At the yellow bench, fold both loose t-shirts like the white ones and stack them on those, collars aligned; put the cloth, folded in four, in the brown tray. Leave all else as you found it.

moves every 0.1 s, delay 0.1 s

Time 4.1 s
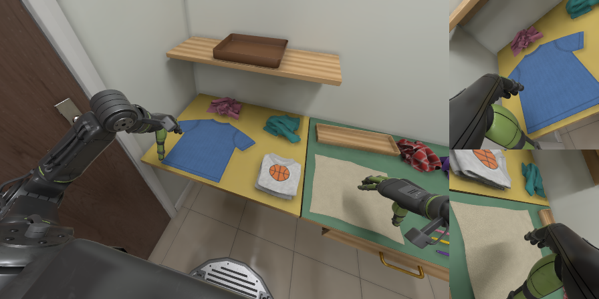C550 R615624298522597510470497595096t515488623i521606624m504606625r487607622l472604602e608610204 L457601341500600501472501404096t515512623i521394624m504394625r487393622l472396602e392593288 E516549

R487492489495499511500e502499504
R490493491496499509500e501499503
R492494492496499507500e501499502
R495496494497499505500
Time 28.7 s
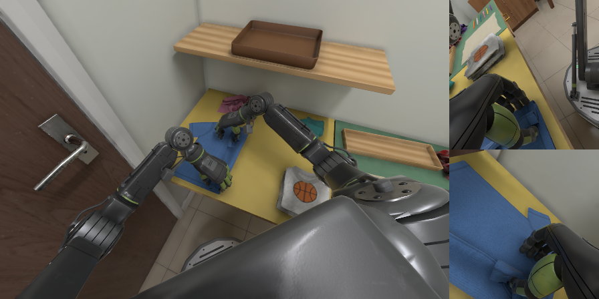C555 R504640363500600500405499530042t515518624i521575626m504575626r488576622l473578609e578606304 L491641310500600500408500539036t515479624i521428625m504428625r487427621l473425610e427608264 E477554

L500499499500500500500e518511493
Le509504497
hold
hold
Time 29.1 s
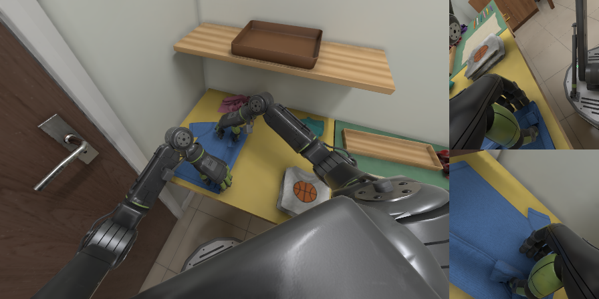C555 R504640363500600500405500530042t515518624i521575626m504575626r488576622l473578609e578606304 L491641310500600500408500539036t515479624i521428625m504428625r487427621l473425610e434613261 E477554

R499499499 L499500499
R497500500 L497501501
R494501501 L495501503e493496504
R489500503 L494500503e490494505
R486499504 L492500502e490494503
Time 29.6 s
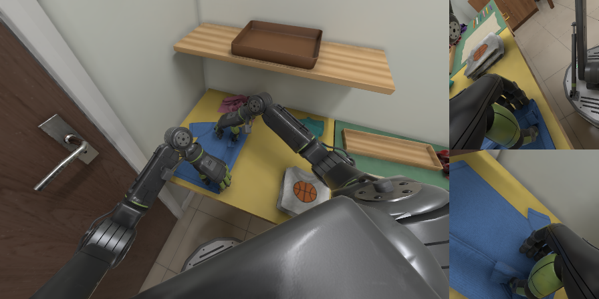C555 R503641363500600500405500530042t515518624i521575626m504575626r488576622l473578609e576607304 L490641311500600500408500539036t515479624i521428625m504428625r487427621l473425610e433612262 E477554

R484499505 L492499502e490495503
R484499505 L492499502e491495503
R485498505 L492499502e491494503
R485498505 L492499502e491494503
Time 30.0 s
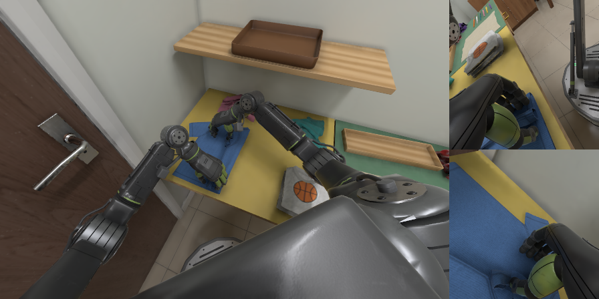C555 R497641366500600500405500530042t515518624i521575626m504575626r488576622l473578609e570607307 L487641312500600500408500539036t515479624i521428625m504428625r487427621l473425610e429610263 E477554

R485499505 L492499502e491494502
R485499505 L492499502e492494503
R485498505 L492499503e491493503
R484499505 L492499502e492494502
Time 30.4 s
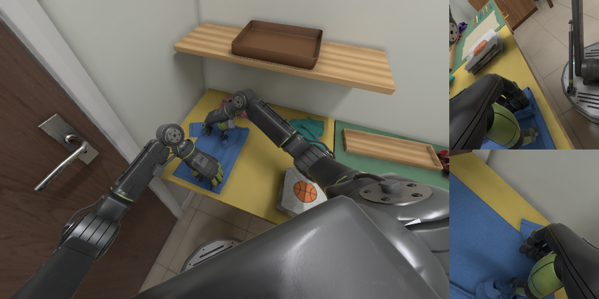C555 R490641369500600500405500530042t515518624i521575626m504575626r488576622l473578609e564606310 L484641313500600500408500539036t515479624i521428625m504428625r487427621l473425610e425607264 E477554

R484498505 L491498502
R485497504 L492499502
R490493503 L493496501
R493490502 L495491501e492492504
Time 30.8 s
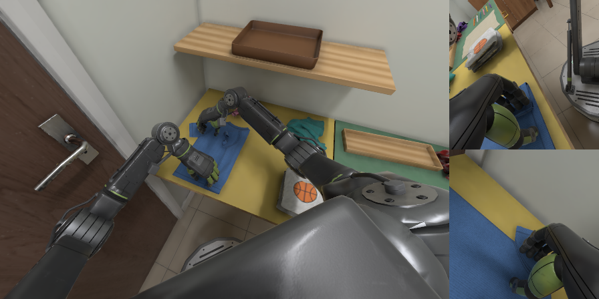C555 R484641371500600500405500530042t515518624i521575626m504575626r488576622l473578609e558605312 L480642315500600500408500539036t515479624i521428625m504428625r487427621l473425610e422605265 E477554

R495488501 L496489501e490490505
R495488500 L496490501e493492504
R497492500 Le496495502
L499498499
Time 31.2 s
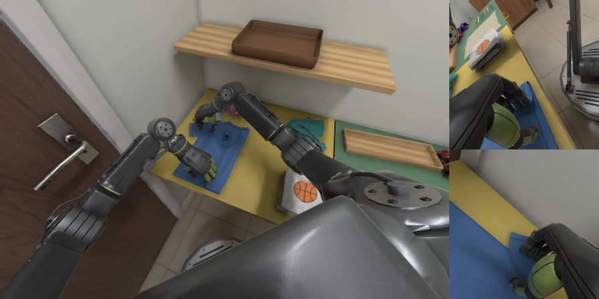C555 R481637372500600500405500530042t515518624i521575626m504575626r488576622l473578609e556603314 L478638316500600500408500539036t515479624i521428625m504428625r487427621l473425610e419602266 E477554

hold
hold
R509497498500502500500t500503500i500498500m500499500r500496500l500496500
R518495497500503500500t500511498i500494499m500497499
